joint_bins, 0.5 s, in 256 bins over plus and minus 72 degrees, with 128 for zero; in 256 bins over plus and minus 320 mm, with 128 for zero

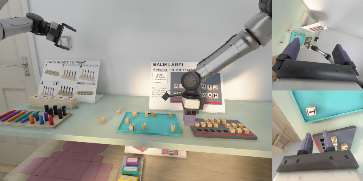R joints 23 54 -98 101 23 -47 -23, 185 -305 859, 0 0 -100, 98 21 0, 32. L joints -42 11 40 136 92 -74 22, 224 327 1194, 62 -66 -42, 27 -33 91, 94. Torso joints 724. Base. Camera -434 -331 1151, 89 38 -27, 39 -92 0

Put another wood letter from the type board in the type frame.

117 103 132 132 114 101 148 86 128 128 128 128 128 128 128 255 128 128 128 128
